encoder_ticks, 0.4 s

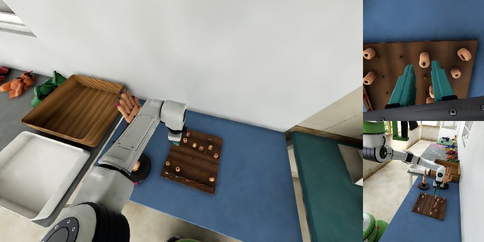R joints -81 69 101 84 -70 -78 83, 730 267 886, 0 0 -100, 100 1 0, 28. Torso joints 534. Base. Head 10 59. Camera 509 207 1439, 51 9 -86, 17 -99 0
1122,2828,3194,3000,1257,1161,2990,28,534,0,0,2048,2160,2719

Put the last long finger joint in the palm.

1125,2819,3197,2989,1264,1170,2995,28,534,0,0,2048,2160,2718
